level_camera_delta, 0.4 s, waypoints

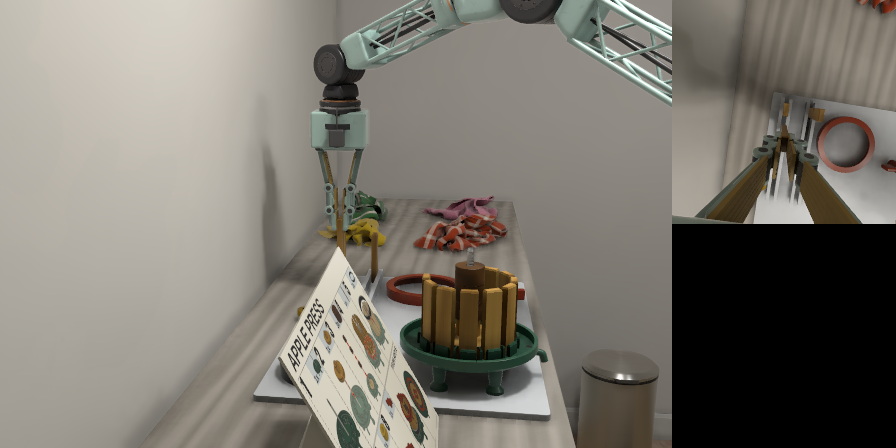R 7 387 1738, 0 100 1, 99 0 -14, 10. Base. Camera 558, 0 22 97, 100 1 0

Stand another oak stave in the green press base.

R560415391499450499490 B500500500
